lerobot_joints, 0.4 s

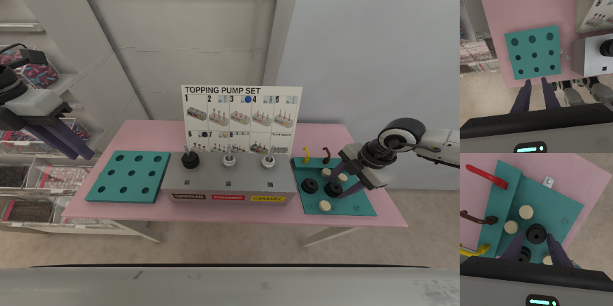R joints 91 75 -111 112 -97 72 -65, 383 -376 17, 0 0 -100, -97 -23 0, 56. L joints 109 77 -95 112 -81 101 -146, 385 384 207, 0 0 -100, -3 -100 0, 28. Torso joints 358. Base. Head 0 52. Camera 145 0 518, 61 0 -79, 0 -100 0
{"right_j1.pos": 90.7, "right_j2.pos": 74.8, "right_j3.pos": -110.8, "right_j4.pos": 111.8, "right_j5.pos": -97.4, "right_j6.pos": 71.6, "right_j7.pos": -65.1, "right_grip.pos": 44, "left_j1.pos": 108.7, "left_j2.pos": 77.3, "left_j3.pos": -95.0, "left_j4.pos": 112.2, "left_j5.pos": -81.2, "left_j6.pos": 100.6, "left_j7.pos": -145.9, "left_grip.pos": 22, "t1.pos": 357.7, "forward.pos": 0.0, "left.pos": 0.0, "turn_left.pos": 0.0, "pan.pos": 0.0, "tilt.pos": 52.1}

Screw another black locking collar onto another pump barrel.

{"right_j1.pos": 90.7, "right_j2.pos": 74.8, "right_j3.pos": -110.8, "right_j4.pos": 111.8, "right_j5.pos": -97.4, "right_j6.pos": 71.6, "right_j7.pos": -65.1, "right_grip.pos": 27, "left_j1.pos": 108.7, "left_j2.pos": 77.3, "left_j3.pos": -95.0, "left_j4.pos": 112.2, "left_j5.pos": -81.2, "left_j6.pos": 100.6, "left_j7.pos": -145.9, "left_grip.pos": 22, "t1.pos": 357.7, "forward.pos": 0.0, "left.pos": 0.0, "turn_left.pos": 0.0, "pan.pos": 0.1, "tilt.pos": 52.1}
